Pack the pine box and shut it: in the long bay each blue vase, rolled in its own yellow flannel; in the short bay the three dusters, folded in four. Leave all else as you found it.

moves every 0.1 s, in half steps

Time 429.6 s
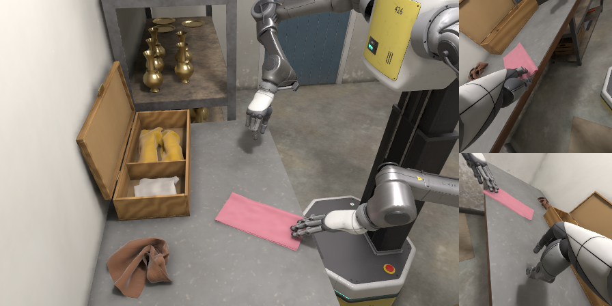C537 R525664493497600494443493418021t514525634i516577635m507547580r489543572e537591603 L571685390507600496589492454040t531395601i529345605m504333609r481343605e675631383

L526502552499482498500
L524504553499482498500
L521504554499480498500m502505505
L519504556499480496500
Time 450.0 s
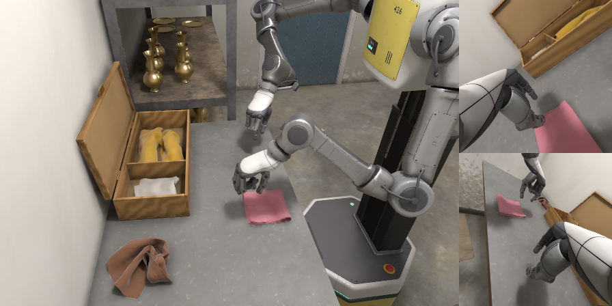C537 R525664493497600493443493418021t514525634i516577635m507547580r489543572e537591603 L513663421497600499599503513024t514477634i516421635m507454580r489457571e616652406

L514492502498500506500t499506500i500494500e514500494
L524488503499500510500t499509500i500491500
L534482504500500515500t498511500i500489500
L543482505499500518500t498512500i500489500
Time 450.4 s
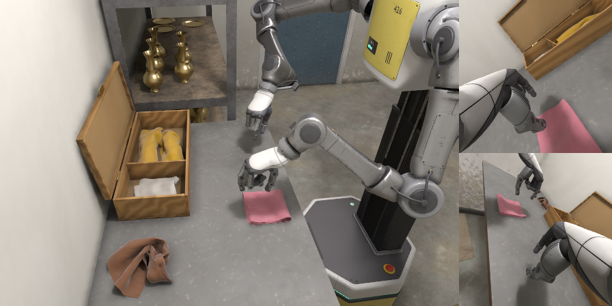C537 R525664493497600493443493418021t514525634i516577635m507547580r489543572e537591603 L518660422488599498598512513039t512487634i516410635m507453580r489457571e623653405

L546484506496500520500t498512500i500489500
L546490506496500520500t498511500i500489500
L548494508498500520500
L550500507498500520500
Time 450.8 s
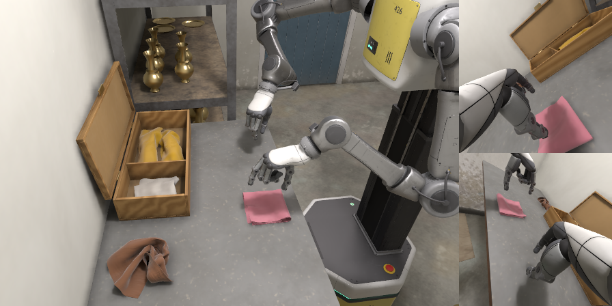C537 R525664493497600493443493418021t514525634i516577635m507547580r489543572e537591603 L527658423473596496595527512058t510500634i516398636m507453580r489457571e639655408

L550504507498500520500
L555510506498500520500
L556518507498500520500
L556522507497500522500
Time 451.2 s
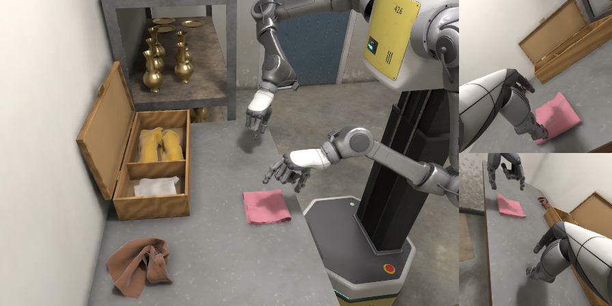C537 R525664493497600493443493418021t514525634i516577635m507547580r489543572e537591603 L538661424459591494590541512059t510500634i516398636m507453580r489457571e660654415

L552524507497500522500
L544528507498500520500
L536532505499500518500
L524532503497500516500
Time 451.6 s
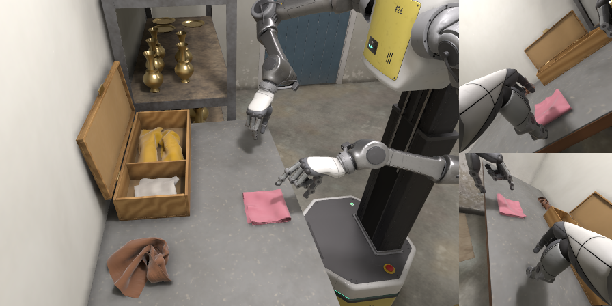C537 R525664493497600493443493418021t514525634i516577635m507547580r489543572e537591603 L546667426446584493583554511059t510500634i516398636m507453580r489457571e678651428

L514532502498500512500
L506536500
L504540499
L504544501
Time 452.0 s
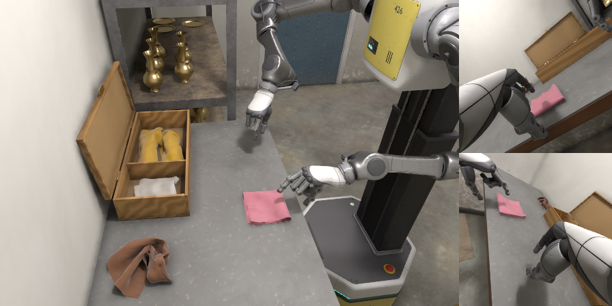C537 R525664493497600493443493418021t514525634i516577635m507547580r489543572e537591602 L547675426443582492581557510059t510500634i516398636m507453580r489457571e682650436

L502546501
L502544499
L502540499
L502528501
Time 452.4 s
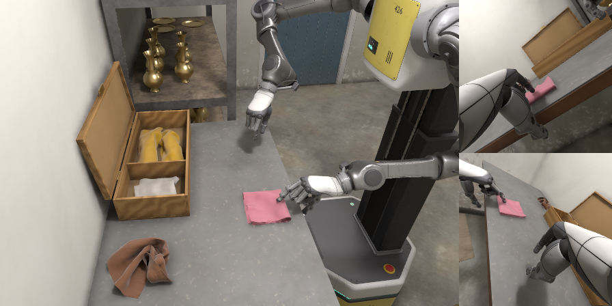C537 R525664493497600493443493418021t514525634i516577635m507547580r489543572e537591602 L547684426443582492581557510059t510500634i516398636m507453580r489457571e681651442

L502516501
L502506501
hold
hold
L501500498
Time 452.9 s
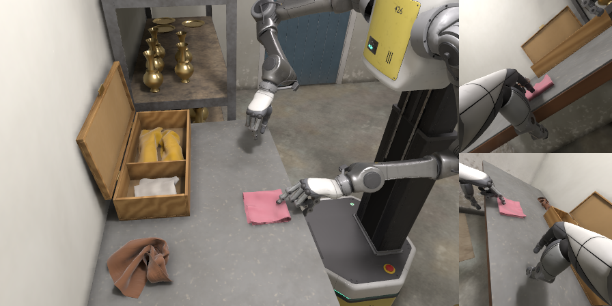C537 R525664493497600493443493418021t514525634i516577635m507547580r489543572e537591602 L547685426443582492581557511059t510500634i516398636m507453580r489457571e681651443

L501506498
L502512501
L502514501
hold
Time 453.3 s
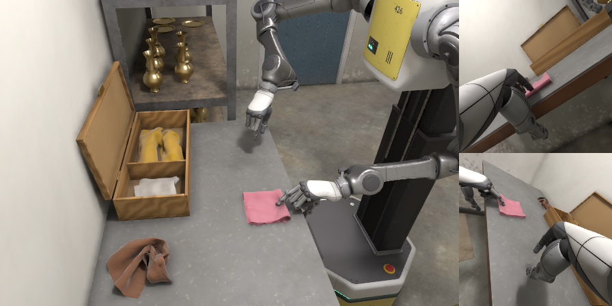C537 R525664493497600493443493418021t514525634i516577635m507547580r489543572e537591603 L547688426443582492581557510059t510500634i516397635m507453580r489457571e680651445

hold
hold
L504500499
L508502500
L514502502
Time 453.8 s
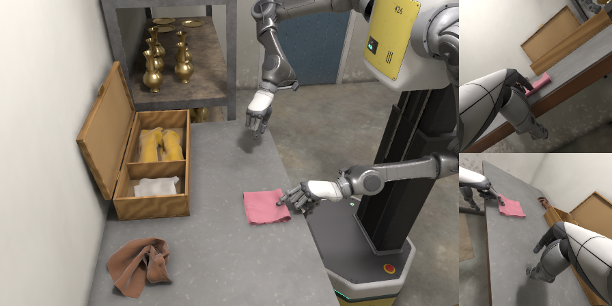C537 R525664493497600493443493418021t514525634i516577635m507547580r489543572e537591603 L548688426443582492581558510060t510500634i516395635m507453580r489457571e681651445

L522500503i500503501
L527500502
L530502503i500504501
L530502503i500505501
